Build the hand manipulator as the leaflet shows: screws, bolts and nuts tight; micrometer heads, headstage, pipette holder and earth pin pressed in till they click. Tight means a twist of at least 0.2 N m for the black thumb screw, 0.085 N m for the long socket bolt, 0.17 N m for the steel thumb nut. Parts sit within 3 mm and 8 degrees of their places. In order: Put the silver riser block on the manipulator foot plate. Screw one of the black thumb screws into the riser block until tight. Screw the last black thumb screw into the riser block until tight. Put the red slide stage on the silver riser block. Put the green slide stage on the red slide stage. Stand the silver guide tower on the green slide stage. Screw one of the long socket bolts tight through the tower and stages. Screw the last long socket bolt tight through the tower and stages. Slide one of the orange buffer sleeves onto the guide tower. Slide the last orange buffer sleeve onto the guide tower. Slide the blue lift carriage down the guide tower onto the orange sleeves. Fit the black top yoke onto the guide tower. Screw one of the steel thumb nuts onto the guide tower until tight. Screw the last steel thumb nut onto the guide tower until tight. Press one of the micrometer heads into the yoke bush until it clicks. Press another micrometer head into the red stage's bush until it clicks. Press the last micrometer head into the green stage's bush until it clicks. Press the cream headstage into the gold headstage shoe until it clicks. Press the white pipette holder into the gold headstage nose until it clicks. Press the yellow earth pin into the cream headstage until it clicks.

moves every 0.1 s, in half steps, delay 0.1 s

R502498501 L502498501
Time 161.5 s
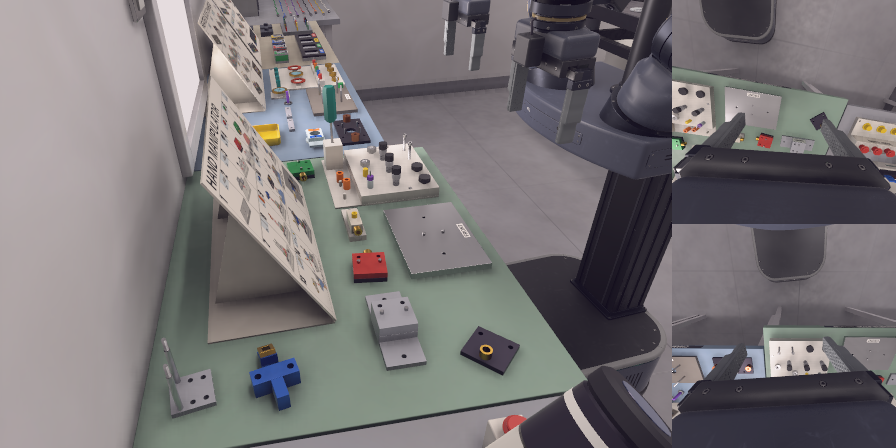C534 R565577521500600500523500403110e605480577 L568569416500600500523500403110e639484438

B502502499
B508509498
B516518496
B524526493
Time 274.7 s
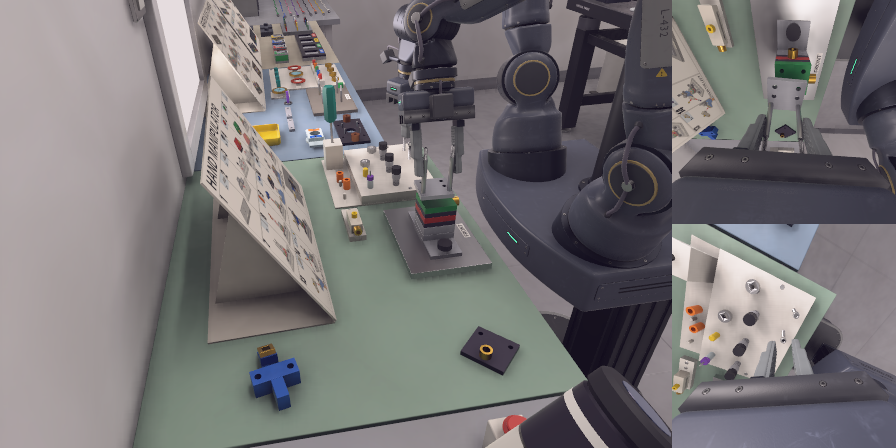C534 R539612510500600499579500561022e592504537 L540596432505592462599499512051e593501417

hold
hold
hold
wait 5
R502498496 L501500498
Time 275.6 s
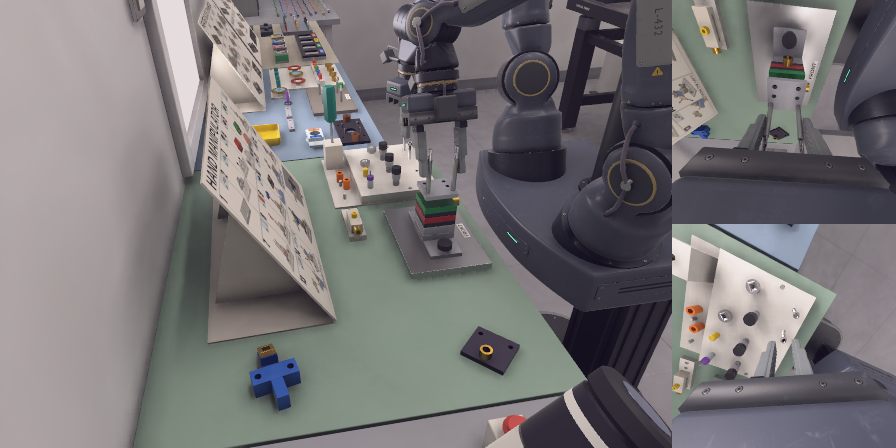C534 R539612510500600499579500561022e592504537 L540597433506592462599499513051e592501418

hold
hold
hold
L503502499500498500500
L504508500500496500500
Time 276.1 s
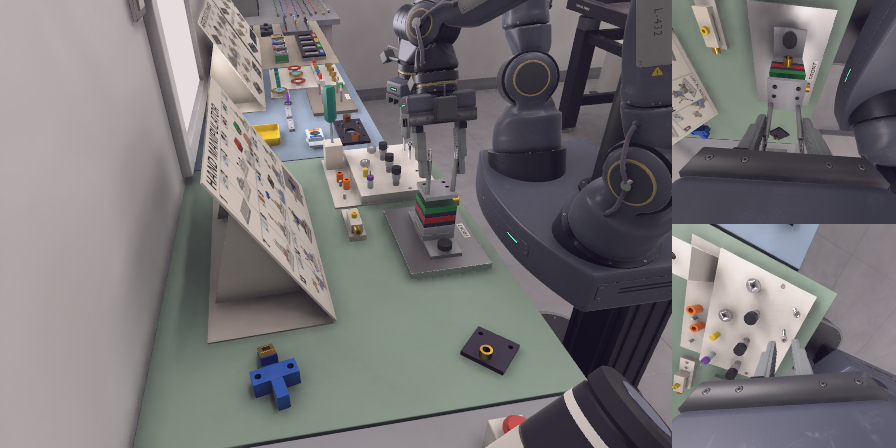C534 R539612509500600499579500561022e592504537 L540597433506592462599499514051e592501419

L503510499
L503510499
L503512499
L503512499
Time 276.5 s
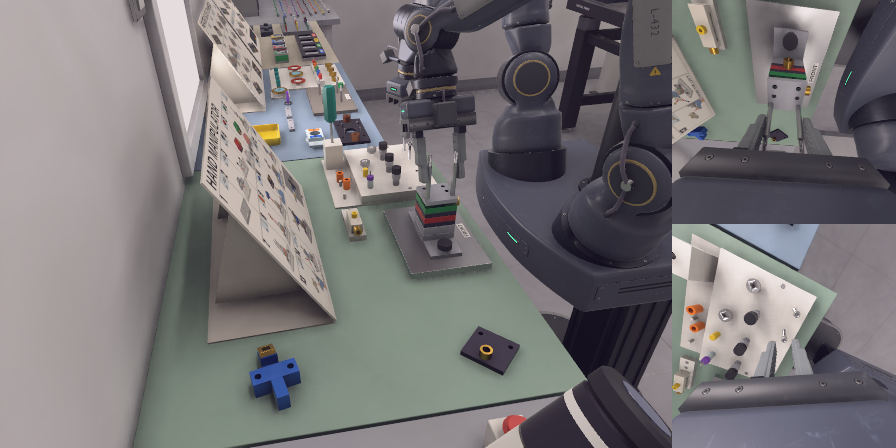C534 R539612509500600499579500561022e592504537 L540600433507592462599499515051e591502420

hold
L503502499
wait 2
R502522501 L503502499500500500510
R501540503500500500478 L503502499500500500509
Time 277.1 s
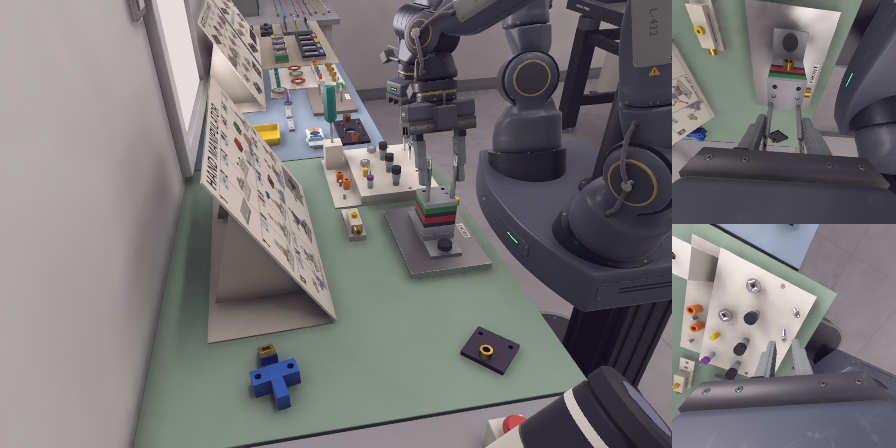C534 R539613509500600499579500561022e591504537 L540600433506592462599500515051e591502420

R500530500
hold
hold
hold
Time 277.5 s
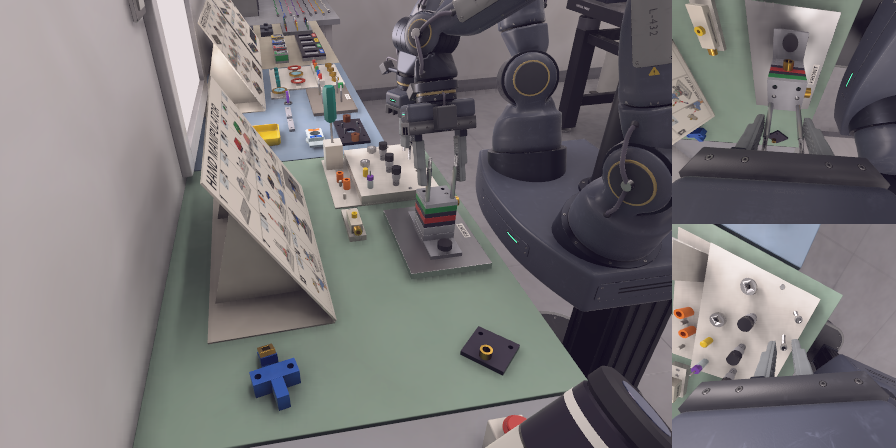C534 R538618510500600499579500561009e587505538 L540601433506592462599500515060e591502420

hold
hold
hold
L501478507
R502494501 L499456517
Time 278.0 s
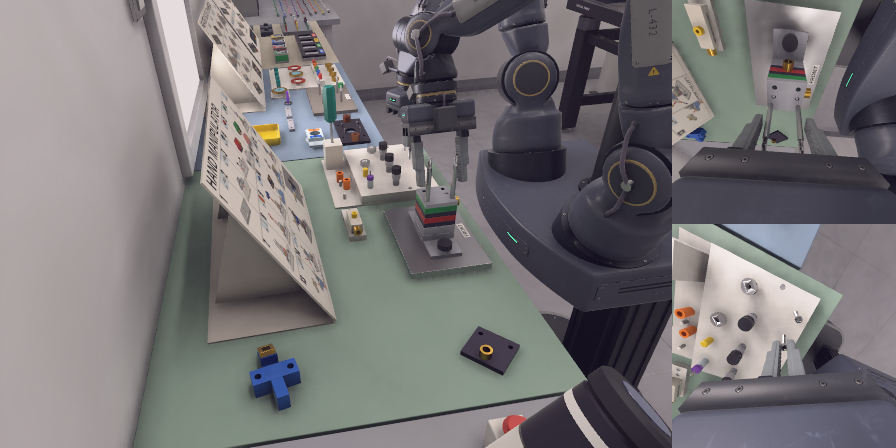C534 R538618510500600499579500561008e587505538 L540598434506592462599499515060e591502420

R502472501 L498444523
R503450495502496501500 L499442517501504498500
R502444472502476501500 L493446488504522491500
R497450445500452500500 L482452454510542485503
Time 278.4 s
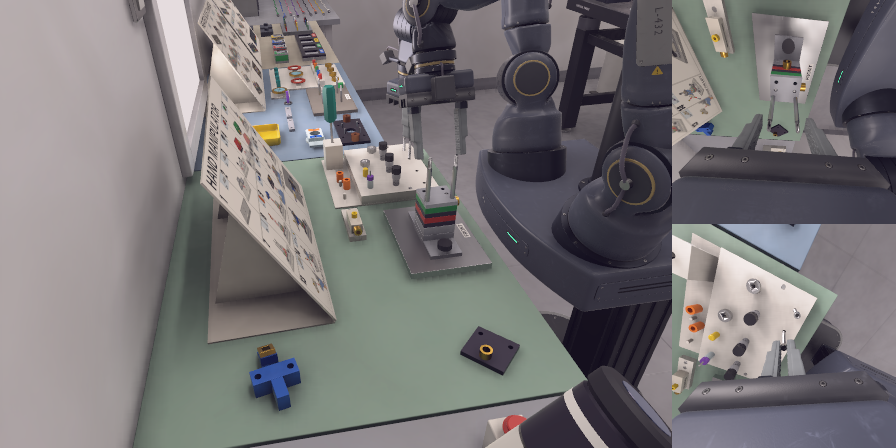C534 R538610508499600500574500567008e594504537 L539587436506593463600497508060e594501416

R497460419501430498500 L472466420513562477500
R497468399501414498500 L463478401515578474505
R495470389498404499500 L451498394516588472500
R495470389498404499500 L438518402517592475500
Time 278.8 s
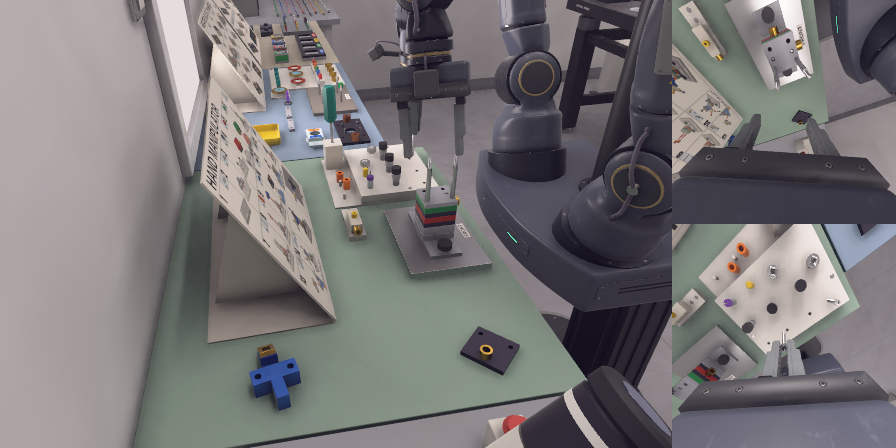C534 R537602488500600501523499597008e584505536 L531583417505595470588481455065e594501402

R495470394498406499500 L429536415515590478500
R497470394498406499500 L426546423514586480504
R496468392498404499500 L423552425514588480500
R496470392500406500500 L423552425514588485500
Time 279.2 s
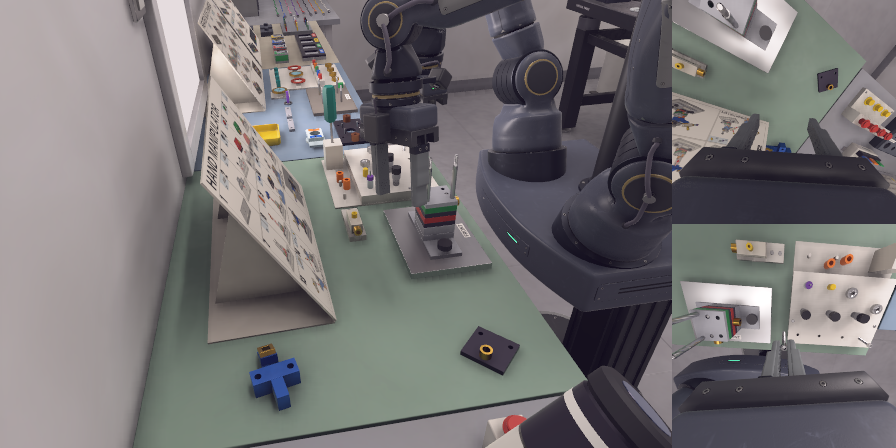C534 R536595462501600501447500585008e567508530 L513593398504598479532479407069e583504397

R496470392500404500500 L423552425515590487500
R498474397498408499500 L423552425514590489503
R498490421498430499500 L420554426513590491500
R500510453498458499500 L423552428512588493500
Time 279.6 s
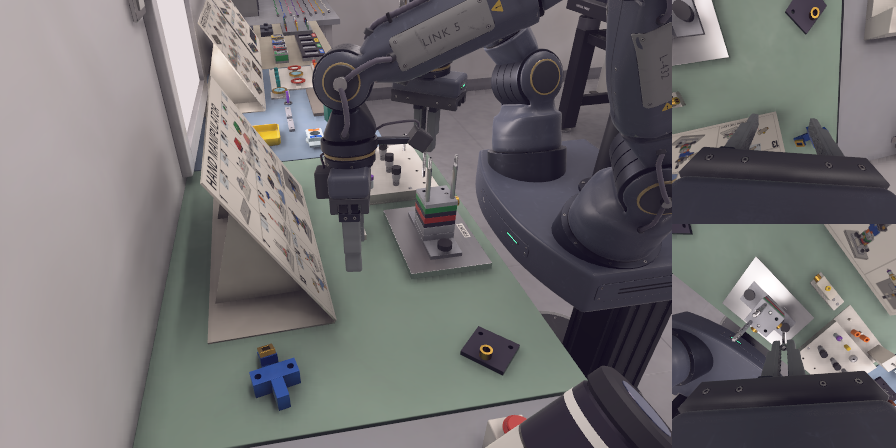C534 R535591444501600501411500545008e550514518 L498603384502599487474488404072e568513389

R501510479497480501500 L423550430512588493500
L421552429513590495504
L421552429513590500500
R501500503500500500500 L426552432511584501500
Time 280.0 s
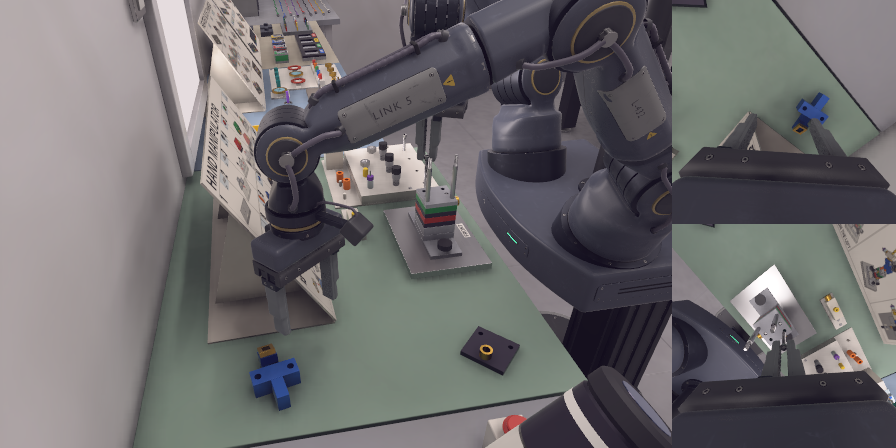C534 R535593441501600500407500537008e548515516 L482614368501600496421498438076e554528378

L447552453508560502500
L471548477504534502500
L489528495
L497510501
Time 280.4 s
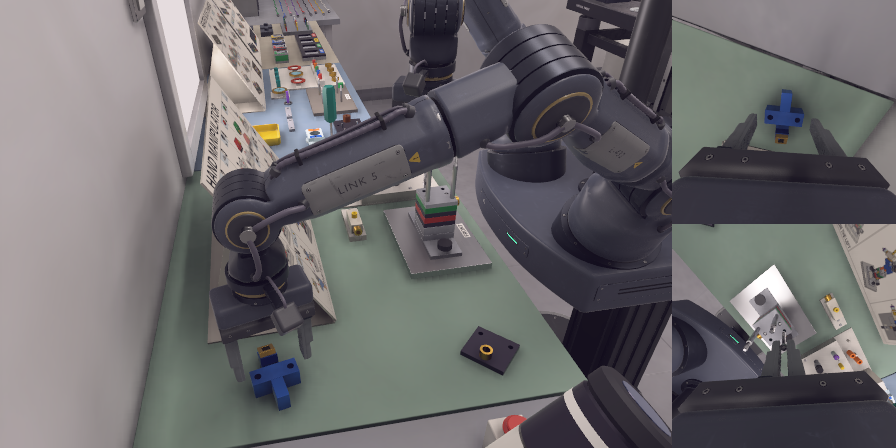C534 R535593441501600500407501537008e548515516 L474624360500600500406500465076e547540373

hold
L501498503500500500500
hold
hold
hold
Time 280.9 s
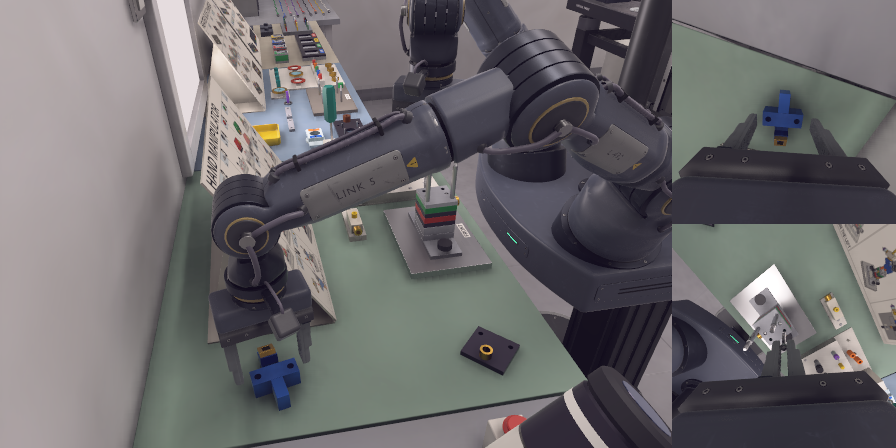C534 R535593441501600500407501537008e548515516 L474624361500600500406500465076e547540373

hold
hold
R501498503 L501496503
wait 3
R502504501502500501500
R502510501
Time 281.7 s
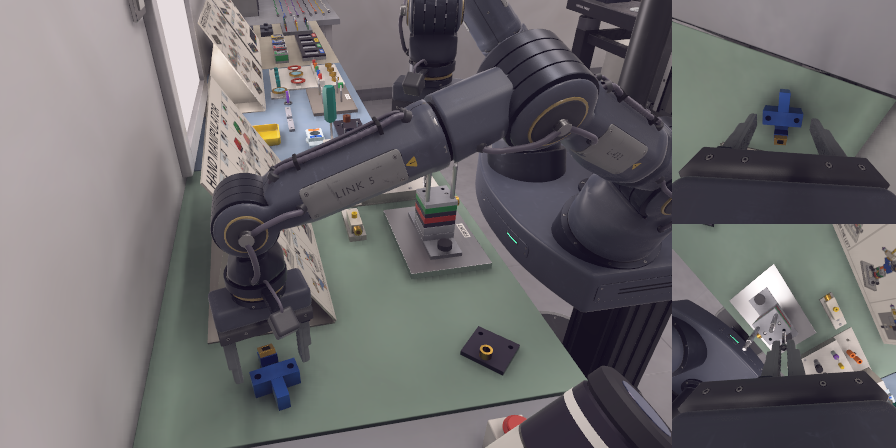C534 R535593442501600500407500537008e548515516 L473624361500600500406500465076e547540373

R502514501502500501500
R504514502
R504514502
R502512501
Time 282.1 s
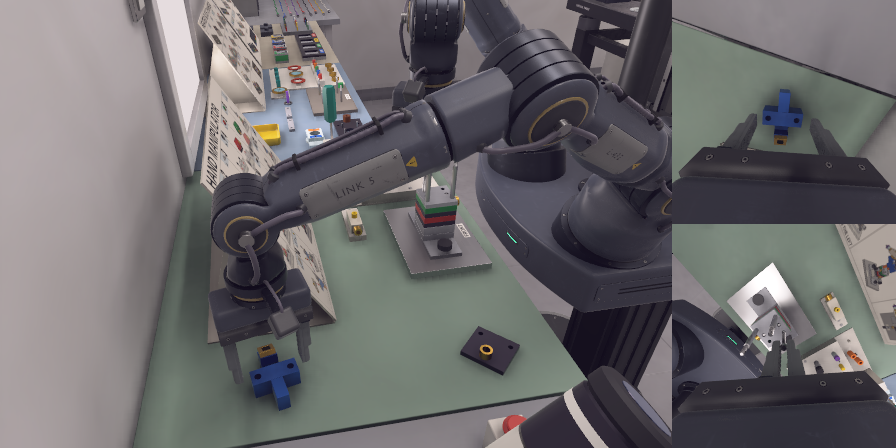C534 R535596442500600502407500537008e547516515 L473624361500600500406500465076e547540373

R501508503
hold
hold
R502498501
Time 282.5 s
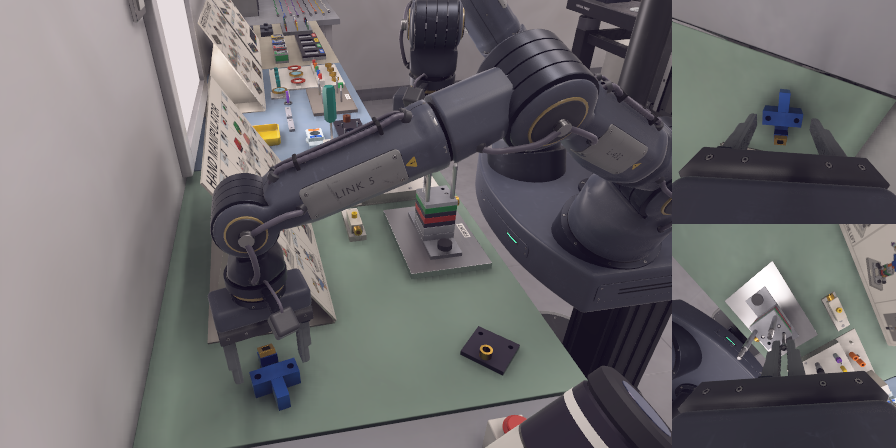C534 R535598442500600502407500537008e547516515 L473624361500600500406500465076e547540373

R502502501
R502518501
R502534501
R502542501
R502538501
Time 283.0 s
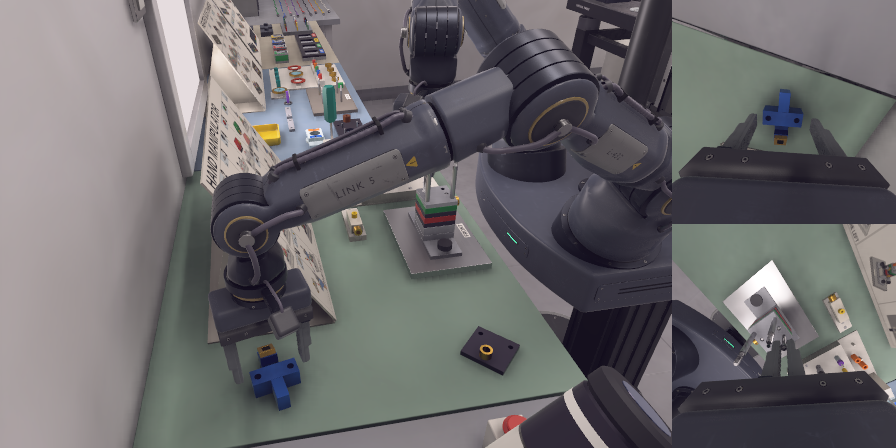C534 R535604441500600502407500537008e544518513 L473624361500600500406500465076e547540373

R502526501
R501514503
R501506503
hold
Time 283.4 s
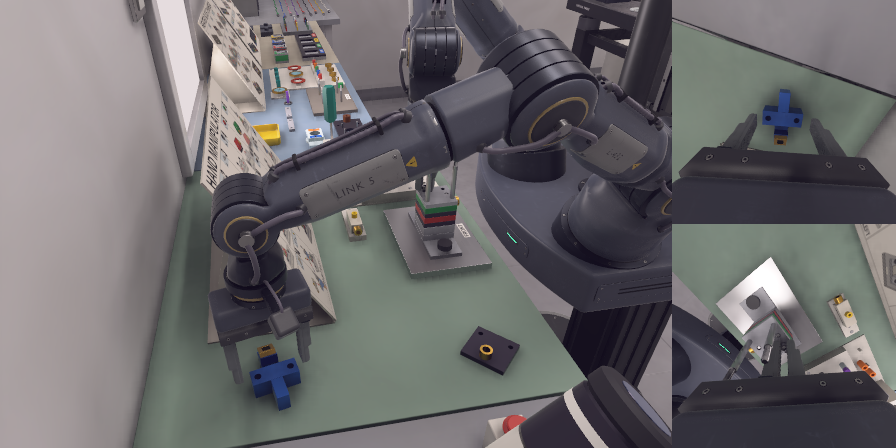C534 R535608441500600501407500537008e543519513 L473624361500600500406500465076e547540373

hold
R501502503500544500500
R501502503501588503500
R502502501501606503500
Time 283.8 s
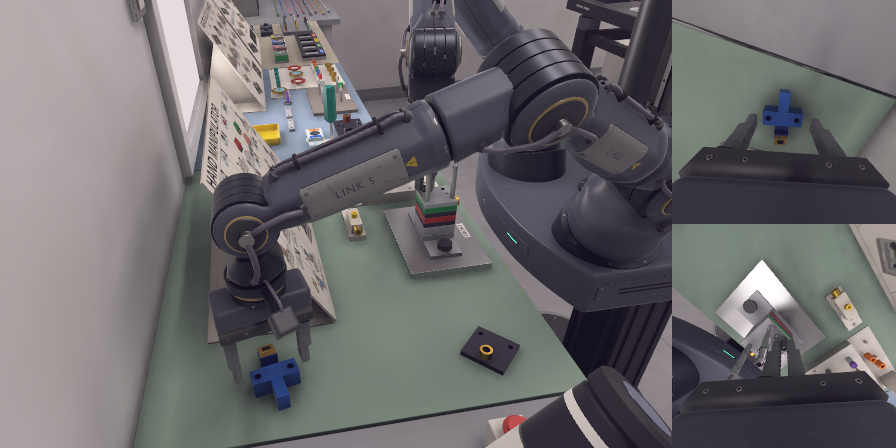C534 R535608441500600502429499570008e545517511 L473624361500600500406500465076e547540373

R502502501501608503500
R502502501499608502500
R502502501499610502500
R502502501499608502500
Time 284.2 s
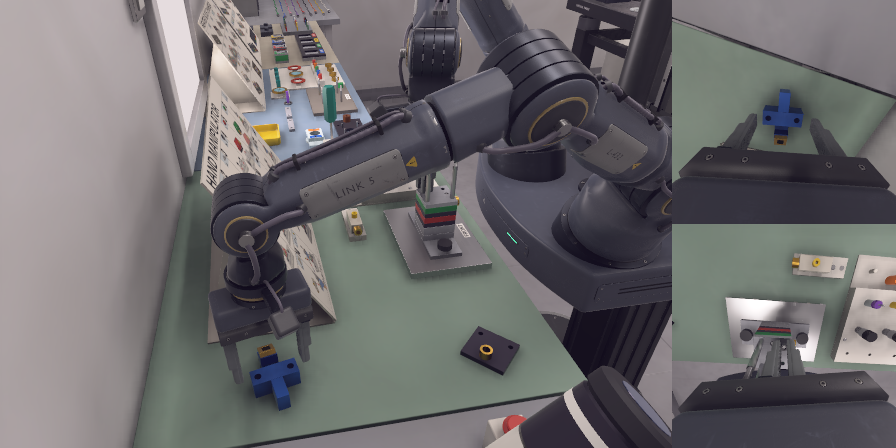C534 R535608442500600501500499600008e551513509 L473624361500600500406500465076e547540373

R502502501501606503500
R502502501502610501500
R502502501500606500500
R502502501499606502500
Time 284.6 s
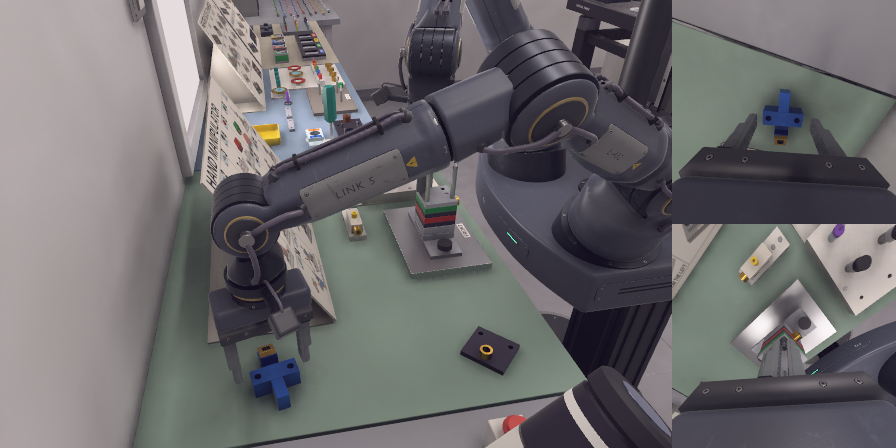C534 R535608442501600501570499571008e556510505 L473624361500600500406500465076e547540373

R502502501501608503500
R502500501501610503500
R502500501499608502500
R502500501499606502500
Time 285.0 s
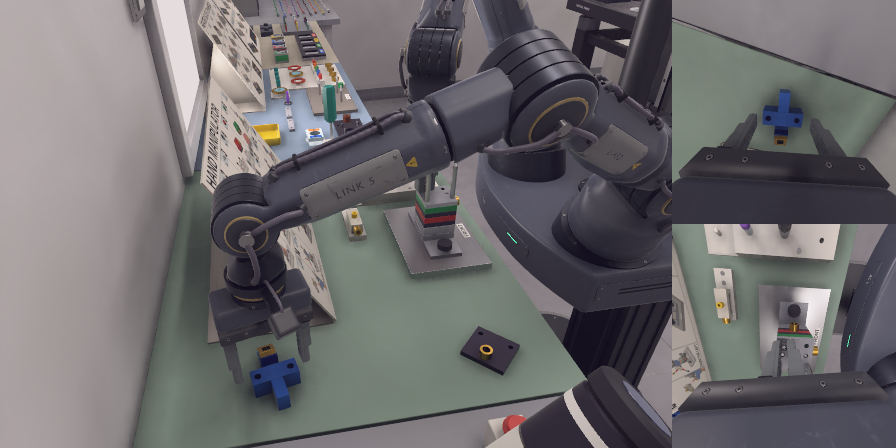C534 R535608442500600501600499508008e561507502 L473624361500600500406500465076e547540373

R502500501499606502500
R502500501499606502500
R502500501501606503500
R502500501501606503500
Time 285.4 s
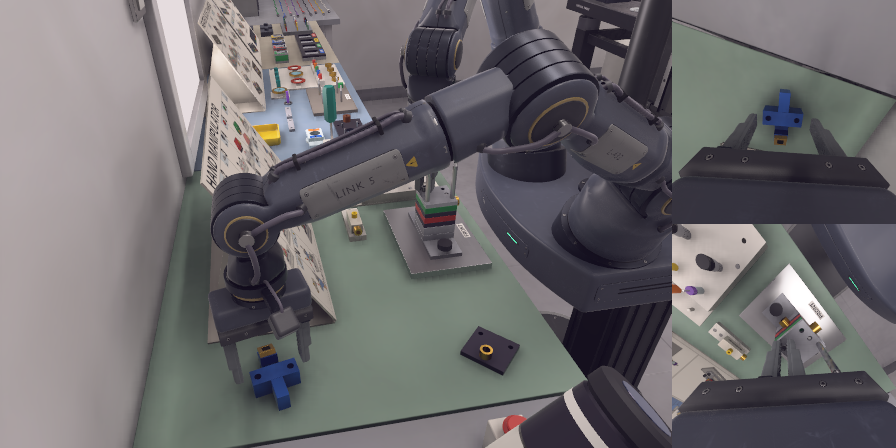C534 R535608442500600501576501435008e566506498 L473624361500600500406500465076e547540373

R502500501499604502500
R502500501499604502500
R502500501499604502500
R502500501499608502500
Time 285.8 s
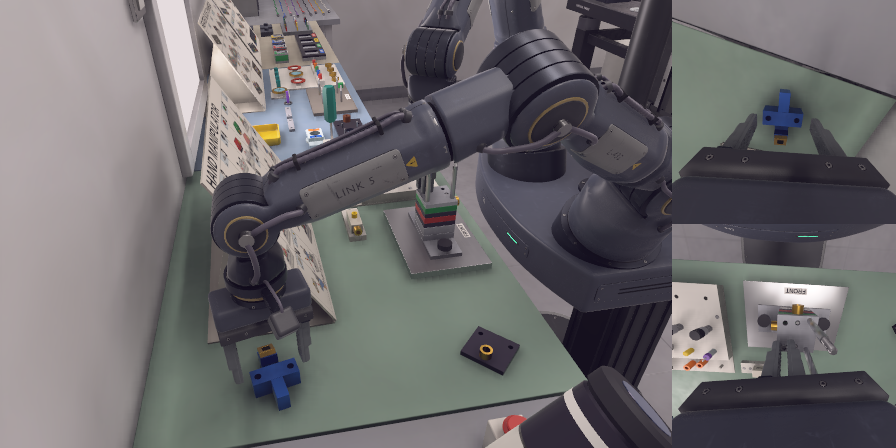C534 R535608442500600501508501400008e571504495 L473624361500600500406500465076e547540373

R502500501501606503500
R501500503501606503500
R501500503499604502500
R501500503499604502500
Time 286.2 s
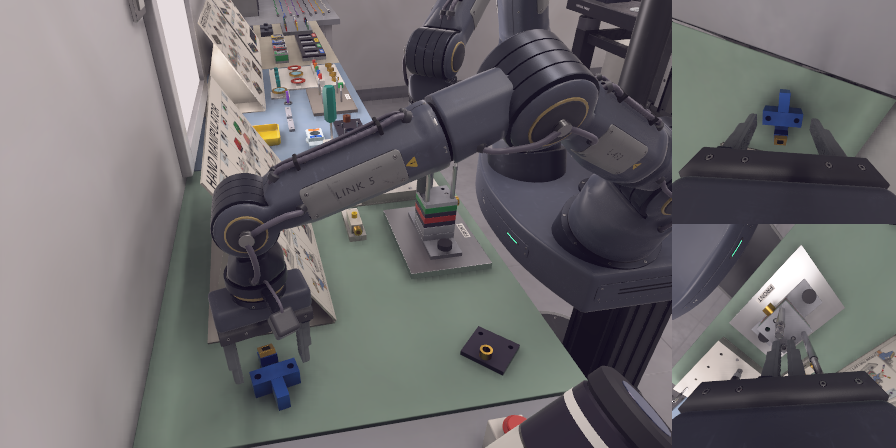C534 R535608441500600501435501424008e576504490 L473624361500600500406500465076e547540373

R501500503499606502500
R501500503501606503500
R501500503501606503500
R501500503501606503500
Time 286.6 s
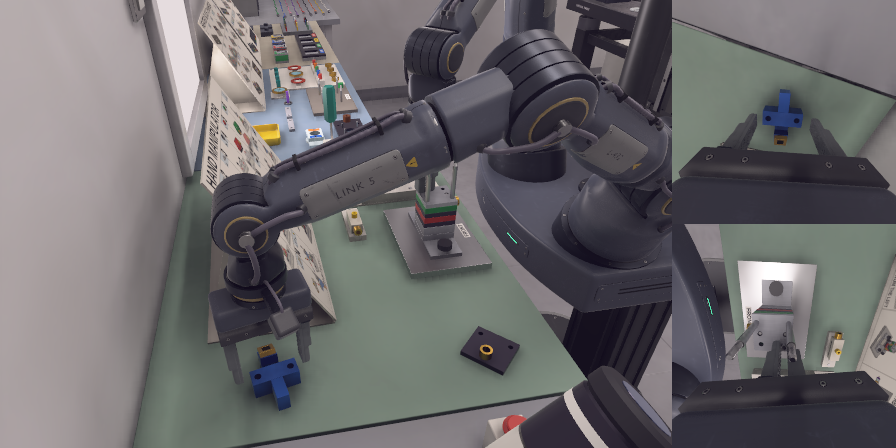C534 R535608441500600502400500503008e582504484 L473624361500600500406500465076e547540373

R501500503499606502500
R501500503501606503500
R501500503501600503500e550516442
R501500503501560503500
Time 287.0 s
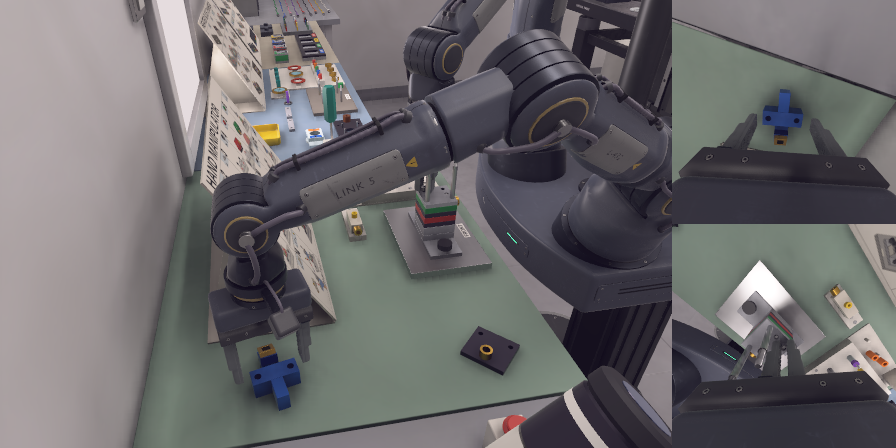C534 R535608441500600501427499569008e590505476 L473624361500600500406500465076e547540373

R501500503501522503500
hold
hold
R501500503500500500510
R501500503500500500508
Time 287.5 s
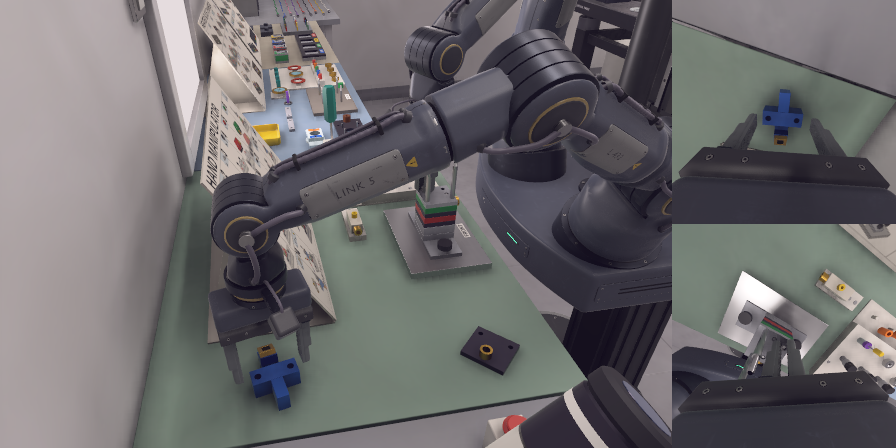C534 R535608441500600502430499572008e592506474 L473624361500600500406500465076e547540373

hold
hold
R504498502500492500500e503502493
R504498502500454500500e503502495
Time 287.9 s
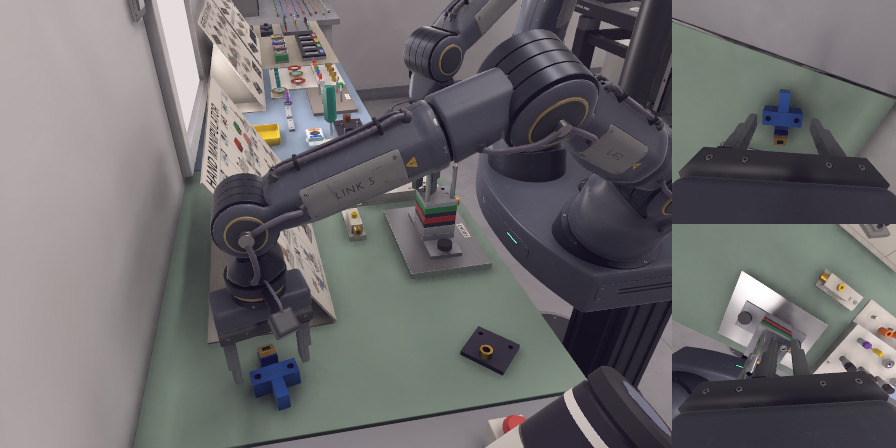C534 R535608442500600502430499571016e592506473 L473624361500600500406500465076e547540373

R502498501501412498500
R501498503499390497500
R501498503499388497500
R502500501498388499500
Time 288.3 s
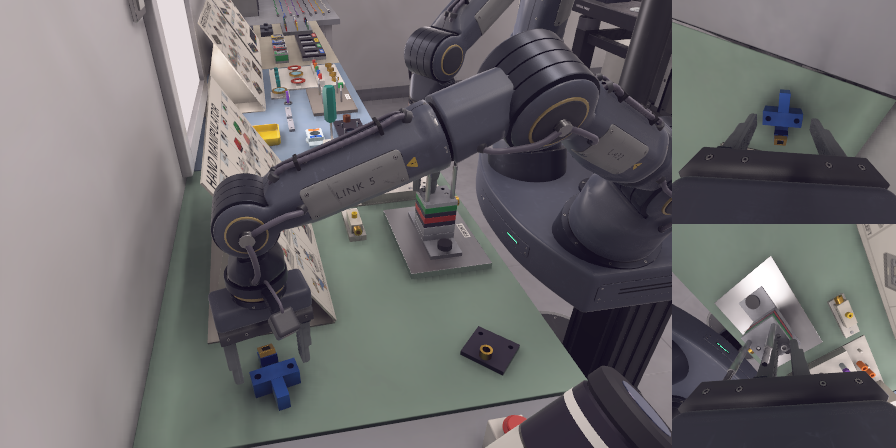C534 R535608442500600502401500515016e587505478 L473624361500600500406500465076e547540373

R502498501498390499500
R501498503499390497500
R501498503501386498500
R502500501500388500500
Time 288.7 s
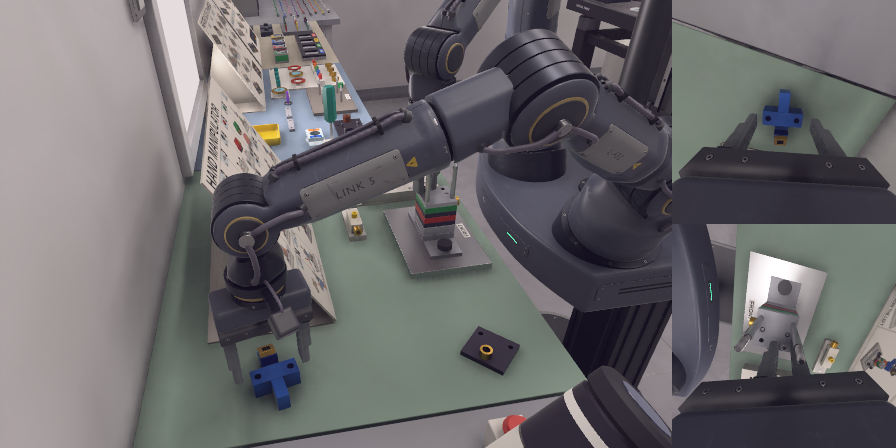C534 R535608442500600502422501438016e580503486 L473624361500600500406500465076e547540373

R502500501498388499500
R502498501499388497500
R501498503501390498500
R501498503501388498500
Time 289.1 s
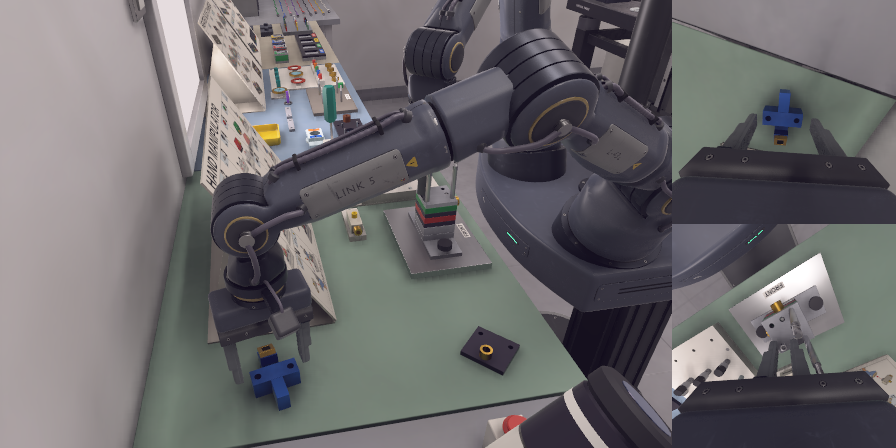C534 R535608441500600501492501400016e574504491 L473624361500600500406500465076e547540373

R503500504499386497500
R502500501499390497500
R502500501500390500500e480506515
R502498501500390500500
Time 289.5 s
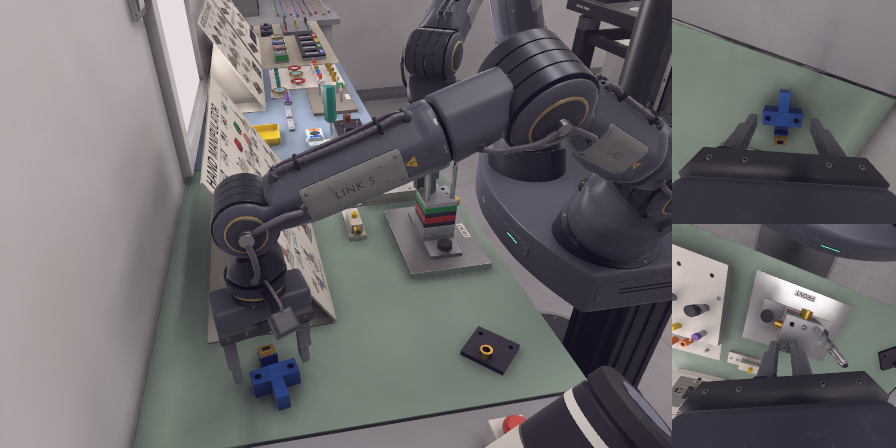C534 R535608441500600501568501427016e568505496 L473624361500600500406500465076e547540373

R504498502501386498500
R501498503499386497500
R501500503499388497500
R501500503500390500500
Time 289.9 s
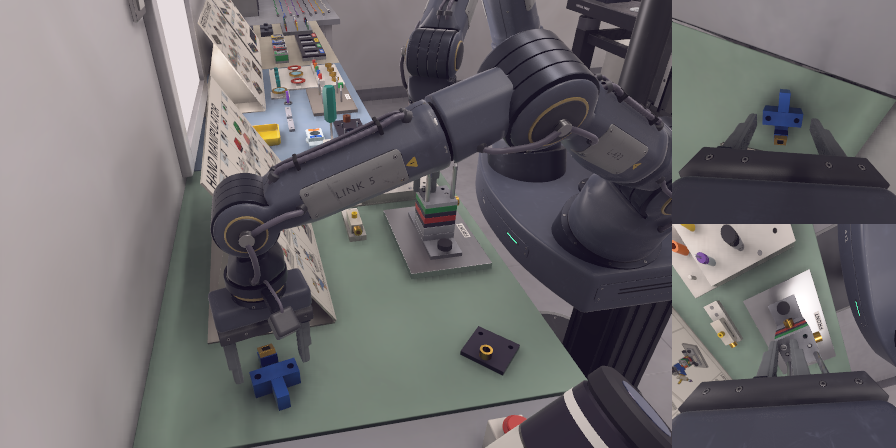C534 R535608442501600501599499512016e563506500 L473624361500600500406500465076e547540373

R502500501500390500500
R502498501499388497500
R502498501499390497500
R502500501500390500500
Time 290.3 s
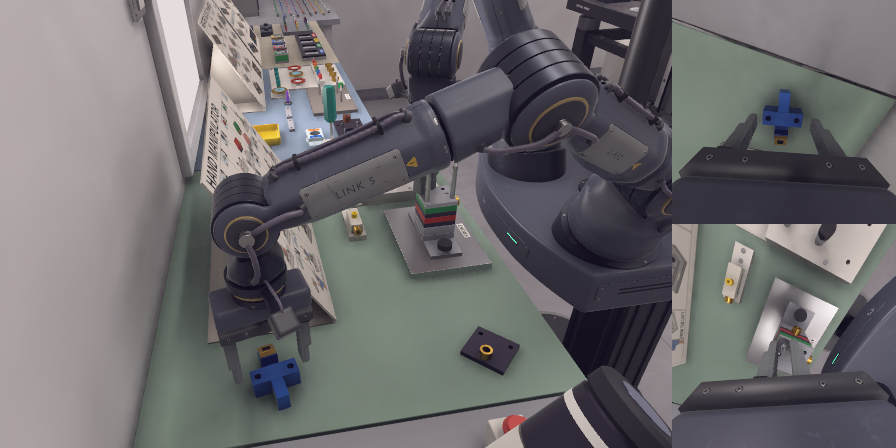C534 R535608442501600501559498581016e558509504 L473624361500600500406500465076e547540373

R502500501500386500500
R501498503501386498500
R501498503499390497500e479512512
R502500501499390497500
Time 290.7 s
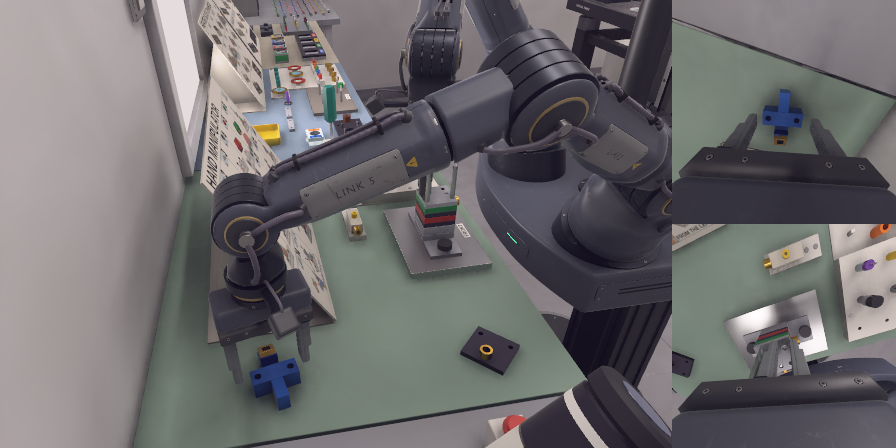C534 R535608442500600502480498598016e552512507 L473624361500600500406500465076e547540373

R504500502498388499500e467522518
R501498503498386499500
R501498503501392498500
R502500501500414500500
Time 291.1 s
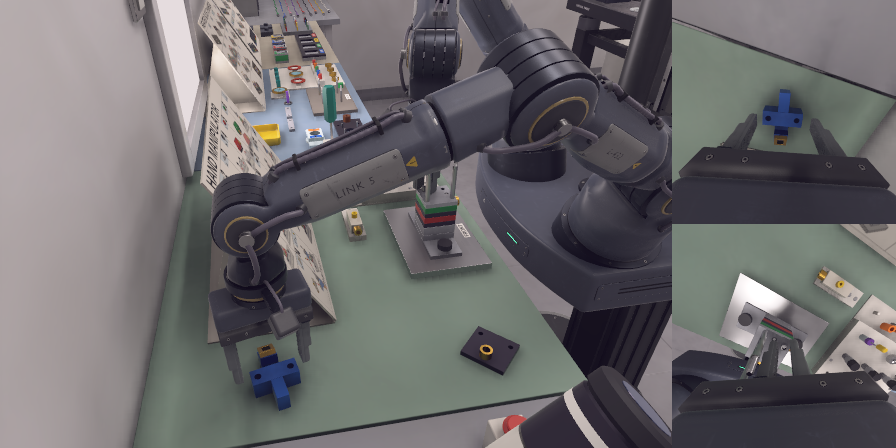C534 R535608442500600501420499560016e546516511 L473624361500600500406500465076e547540373

R502500501500438500500
R504500502501452498500e450546521
R504500502501456498500e415588535
R499500502498474499500e434572526 L501498503
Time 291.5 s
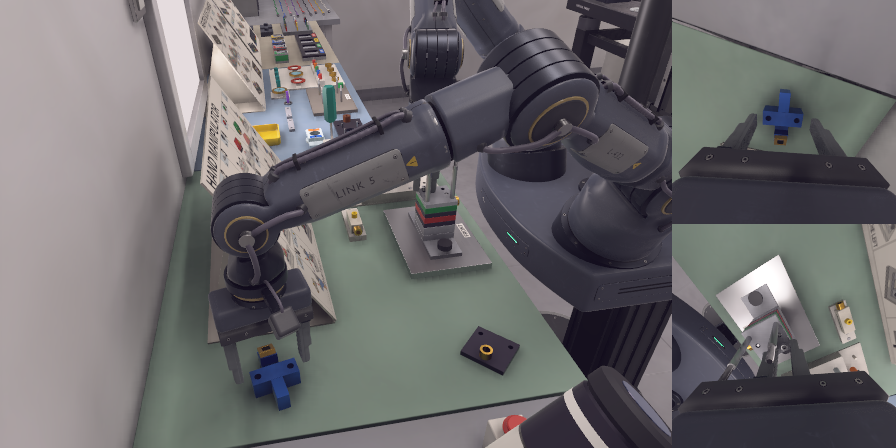C534 R535608442500600502402500518016e536526515 L474624361500600500406500465076e547540373

R499498502
hold
R502500501500500500483
hold
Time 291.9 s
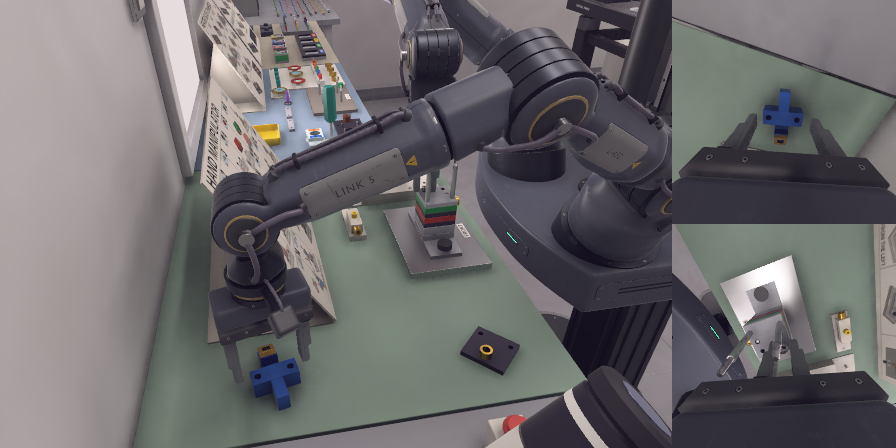C534 R535608442500600502400500509016e533530516 L474624361500600500406500465076e547540373

hold
R502498501
hold
hold
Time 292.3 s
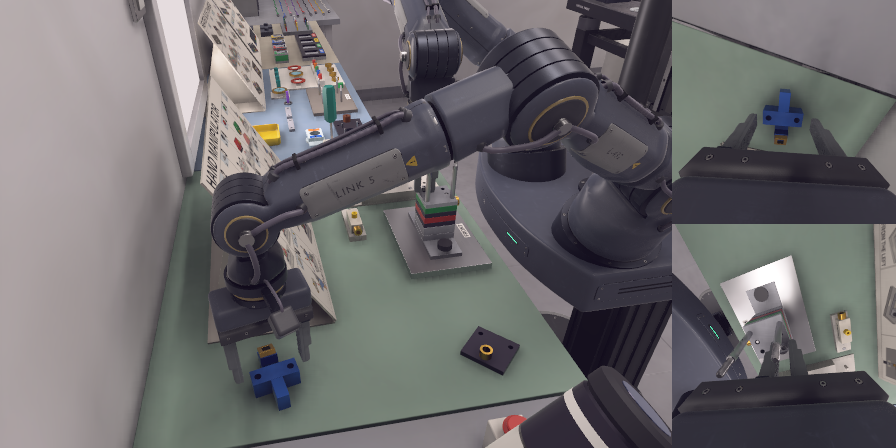C534 R535608442500600502400500509009e533530516 L473624361500600500406500465076e547540373

R502498501499508502500
R502498501499544502500
R502498501501584503500
R502498501502604501500
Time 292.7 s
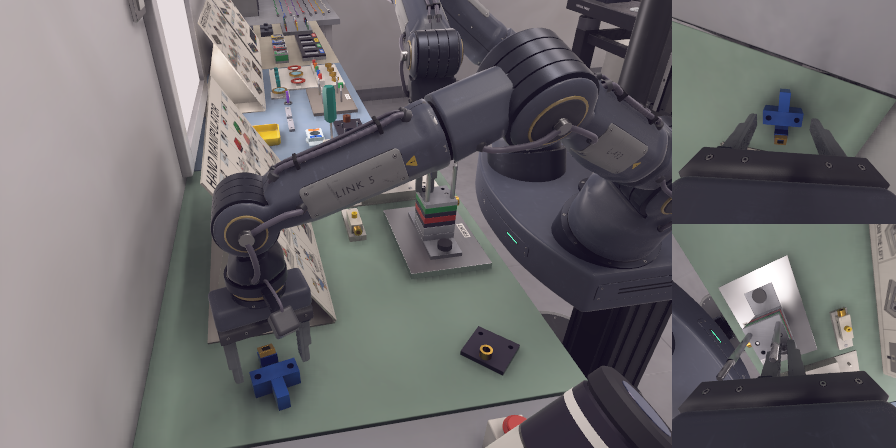C534 R535608442500600502409499540009e535527515 L473624361500600500406500465076e547540373

R502498501499604502500
R502498501499606502500e524476491
R502498501501606503500
R502498501501606503500
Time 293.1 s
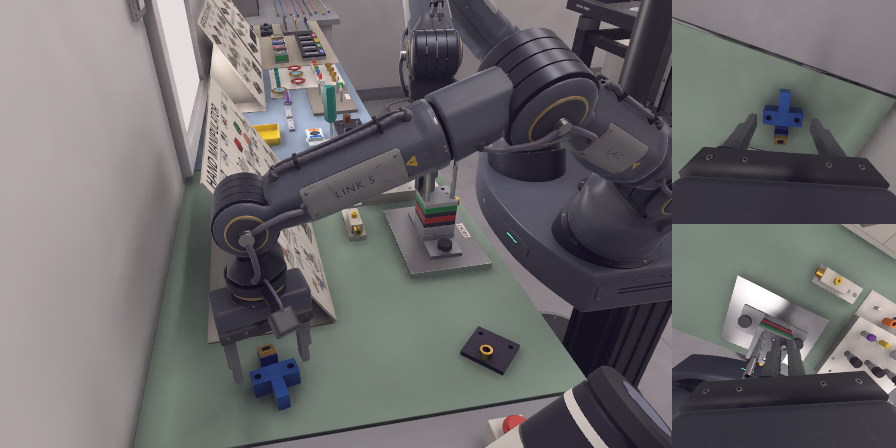C534 R535608442500600501464499593009e541521513 L473624361500600500406500465076e547540373

R502498501501606503500
R502498501499606502500
R502498501499606502500
R502498501501604503500
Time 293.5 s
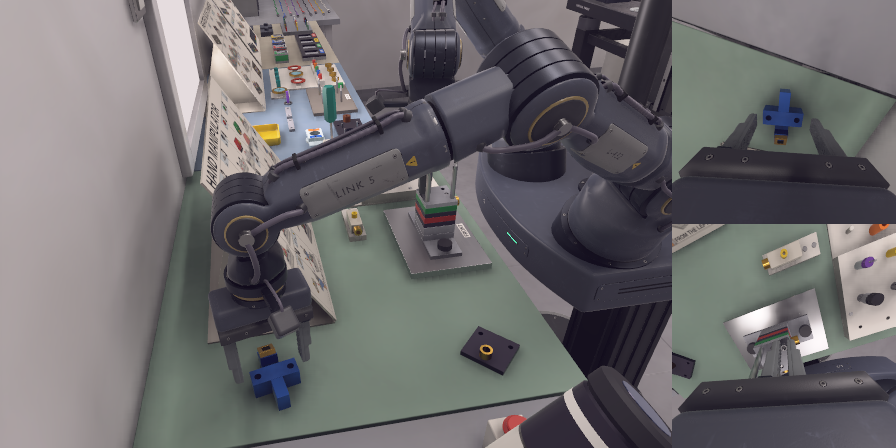C534 R535608442500600501540499592009e547516511 L473624361500600500406500465076e547540373

R502498501502606501500
R502498501499606502500
R502498501499606502500
R502498501499608502500
